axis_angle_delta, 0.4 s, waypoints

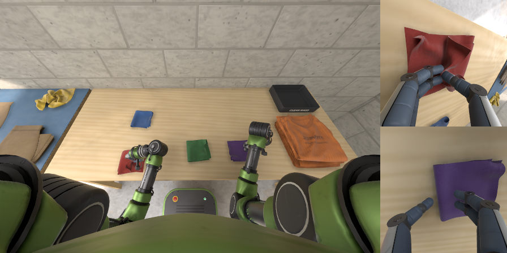R 397 -374 40, 0 7 -100, -1 100 7, 39, tips 0 -28 145, 12 28 146, -12 28 146. L 334 332 36, 1 52 -85, -8 85 52, 0, tips 0 5 141, 12 -8 145, -12 -8 144. Base. Head 0 58. Camera 101 0 772, 53 0 -85, 0 -100 0

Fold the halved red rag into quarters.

right position: 0.0 0.0 0.0; gripper: 3.9; thumb: 0.0 0.0 0.0; index: 0.0 -0.1 -0.1; middle: 0.0 0.0 0.0
left position: 0.0 -1.5 -0.3; rotation: 0.98 -0.21 0.04 7.0; thumb: 0.0 -1.3 -0.7; index: 0.0 1.3 -0.6; middle: 0.0 1.2 -0.4
base: 0.0 0.0 0.0
